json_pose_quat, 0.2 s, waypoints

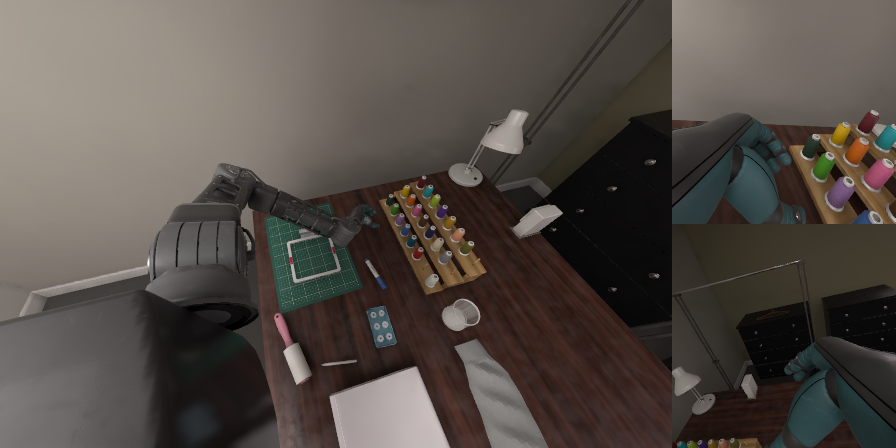R 510 -66 693, 16 71 -69, 98 -22 -1, 96, tips 15 -12 123, 21 106 124, 4 106 125, -13 107 122. L 468 545 116, 76 -3 -65, -4 -100 0, 47, tips 15 -16 124, 24 -78 125, 6 -78 125, -10 -40 66. Base. Camera 179 70 846, 15 55 -82, 97 -26 0
{"right": {"position": [0.510, -0.066, 0.693], "rotation": [0.250, -0.717, -0.573, -0.308], "gripper": 0.096, "thumb": [0.015, -0.012, 0.123], "index": [0.021, 0.106, 0.124], "middle": [0.004, 0.106, 0.125], "ring": [-0.013, 0.107, 0.122]}, "left": {"position": [0.468, 0.545, 0.116], "rotation": [0.008, 0.908, -0.017, 0.418], "gripper": 0.047, "thumb": [0.015, -0.016, 0.124], "index": [0.024, -0.078, 0.125], "middle": [0.006, -0.078, 0.125], "ring": [-0.010, -0.040, 0.066]}, "base": [0.000, 0.000, 0.000]}

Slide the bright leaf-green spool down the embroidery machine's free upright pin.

{"right": {"position": [0.511, -0.066, 0.693]}, "left": {"position": [0.494, 0.587, 0.115], "rotation": [0.002, 0.904, 0.002, 0.428], "thumb": [0.016, -0.016, 0.124], "index": [0.023, -0.078, 0.125], "ring": [-0.010, -0.041, 0.065]}}
